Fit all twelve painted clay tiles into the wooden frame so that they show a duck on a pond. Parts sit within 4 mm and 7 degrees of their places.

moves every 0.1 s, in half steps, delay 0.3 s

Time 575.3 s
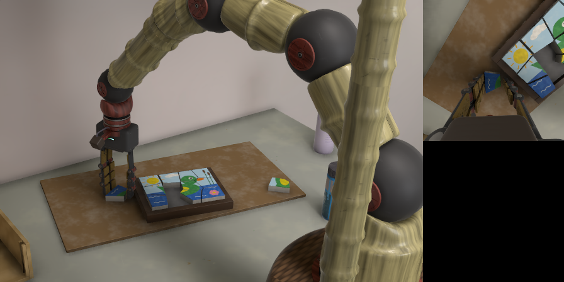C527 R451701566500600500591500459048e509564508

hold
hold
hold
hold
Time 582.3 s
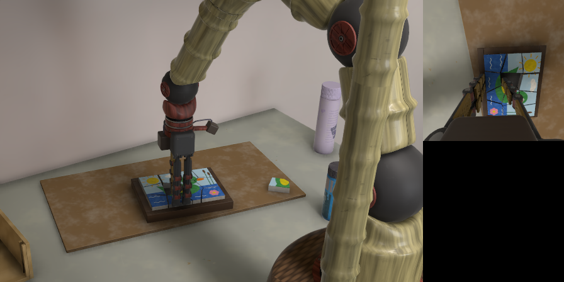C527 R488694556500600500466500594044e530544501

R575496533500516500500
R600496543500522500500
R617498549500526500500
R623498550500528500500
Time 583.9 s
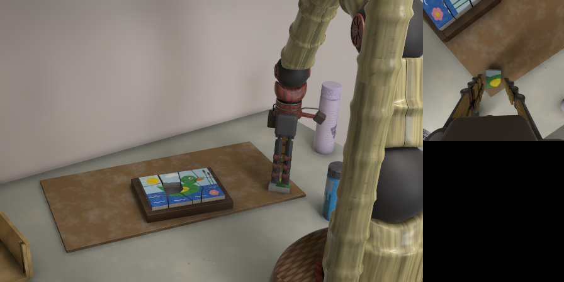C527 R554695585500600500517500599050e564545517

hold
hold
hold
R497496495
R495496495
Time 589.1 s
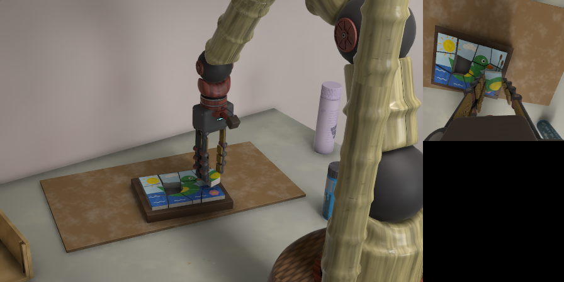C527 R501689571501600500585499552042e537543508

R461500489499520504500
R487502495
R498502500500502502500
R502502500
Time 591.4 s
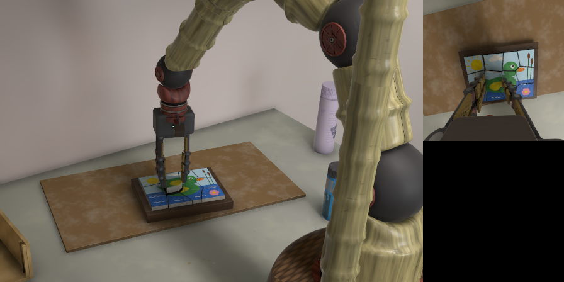C527 R484691567500600500596500527042e528547507

R502508498
R502510498
R502508498
R502504498
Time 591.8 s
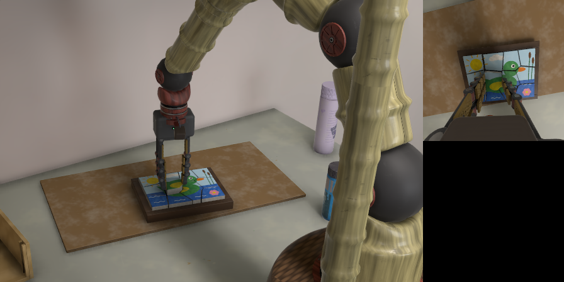C527 R485693567500600500596500527042e528548507

hold
hold
hold
R500496500
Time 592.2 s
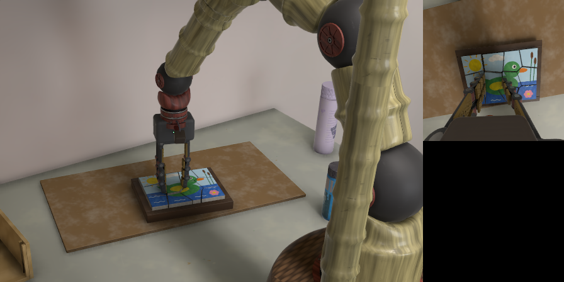C527 R485695567500600500596500527042e527549508

R500498500500500500510
R500498500500500500503
R502496498
R502488498
R502480498
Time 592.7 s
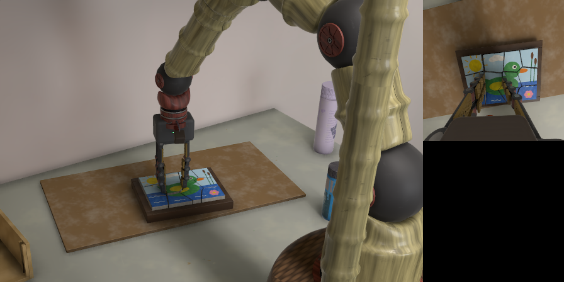C527 R484695567500600500596500527042e527549508

R502468498
R502464498502500500540
R505464497506500503540
R508468489509500506540
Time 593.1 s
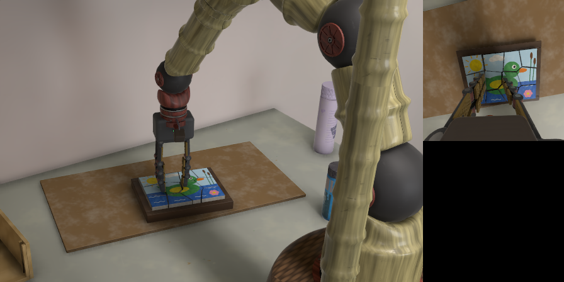C527 R484693567500600500596500527045e528547507

R514472482514500511540
R516472479517500516540
R519472475521500516540
R519472475525500517540
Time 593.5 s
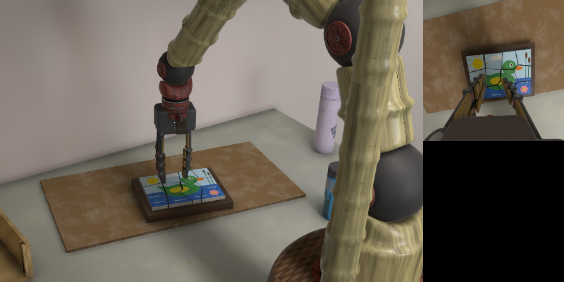C527 R485686566497600505596501527049e532540501

R519472473525500519540
R519472475525500519540
R519474475525500519540
R519476475523500517537
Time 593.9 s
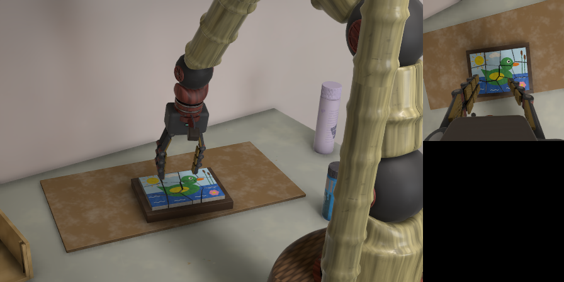C527 R489681561485597521596509528082e540532490

R518480479522500514500
R516484483518500512500
R510490488511500508500
R505492495505500505500
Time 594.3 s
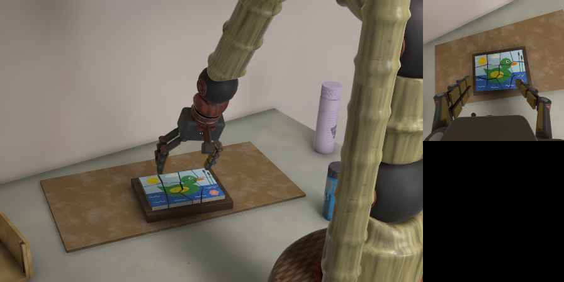C527 R492676556473588538594516530117e547528480

hold
hold
hold
hold
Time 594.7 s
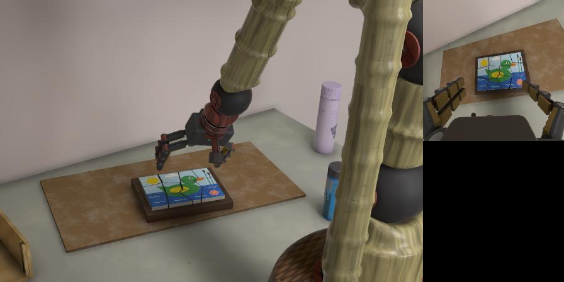C527 R494674554468584545593519531132e548527478

hold
hold
hold
hold
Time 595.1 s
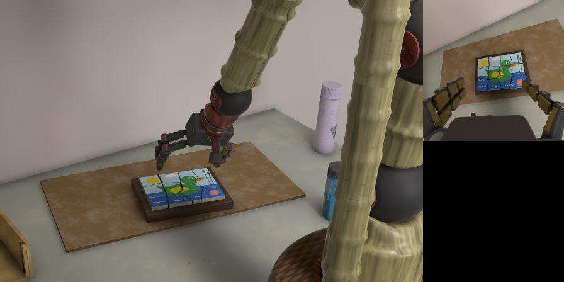C527 R494674554468584544593519531132e549527478

hold
hold
hold
hold
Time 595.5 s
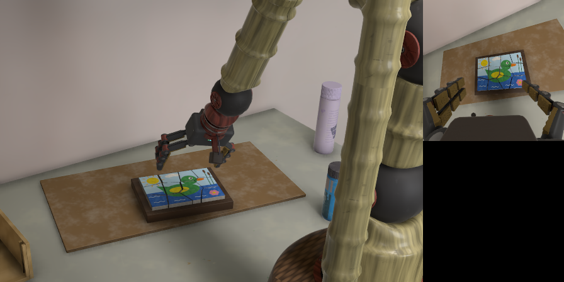C527 R494674554468584544593519531132e549527478

hold
hold
hold
hold
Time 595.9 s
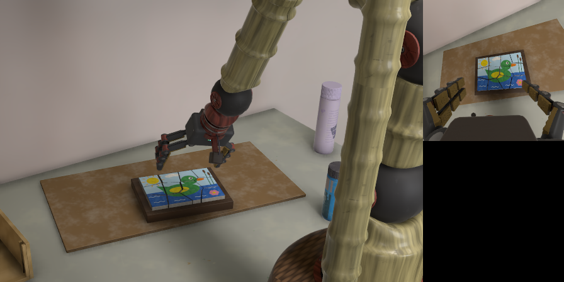C527 R494674554468584544593519531132e549527478

done
